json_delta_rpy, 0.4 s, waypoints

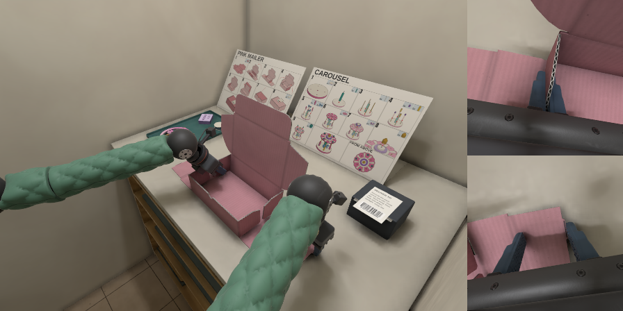R 813 -156 17, 24 7 -97, 3 -100 -7, 61. L 804 211 23, 61 1 -79, 2 -100 0, 2. Base. Camera 429 -380 589, 48 66 -58, 80 -60 -3

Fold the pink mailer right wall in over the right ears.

{"right": {"position": {"x": 1.1, "y": 2.0, "z": 8.6}, "rotation": {"roll": 7.3, "pitch": 1.2, "yaw": 0.2}, "grip": 0.54}, "left": {"position": {"x": -1.5, "y": -1.4, "z": -8.4}, "rotation": {"roll": -0.1, "pitch": -0.1, "yaw": -0.3}, "grip": 0.00}, "base": {"forward": -0.1, "left": 0.0, "turn_left": 0.0}}
